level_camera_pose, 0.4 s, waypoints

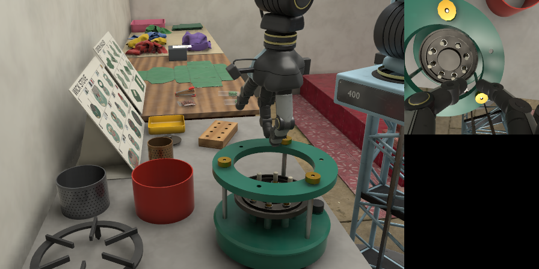R 136 317 754, -3 100 7, -22 -7 97, 14, tips 0 -20 176, 30 124 157, 0 17 178, -30 122 160. Base. Camera 540, -1 39 92, 100 3 0
R534579438497600507478493597014t500500500i500500500m500500500r500500500 B500500500

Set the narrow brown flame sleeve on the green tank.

R534580439497600508478492597147t500431501i500466521m500572500r500470518
